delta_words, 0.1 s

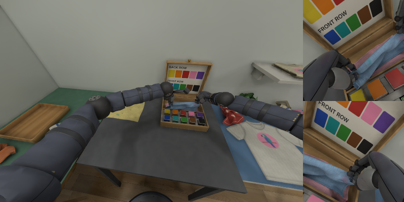R 320 481 519, -13 96 25, 9 -24 97, 0, tips 15 47 122, 24 53 125, 6 55 125, -10 43 55, -22 42 51. L 136 484 509, 15 99 -3, -20 0 -98, 0, tips 18 -48 121, 19 -60 127, 3 -46 121, -10 -43 56, -22 -42 51. Base. Head 5 42. Camera 1371, 0 67 74, 100 0 0

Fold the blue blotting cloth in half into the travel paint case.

R left 1 down 2t501508497i498493497m500492496r500500500l500500500 L down 11t502477487i500523491m502506497r500500501l500500500 B500500500 E500500
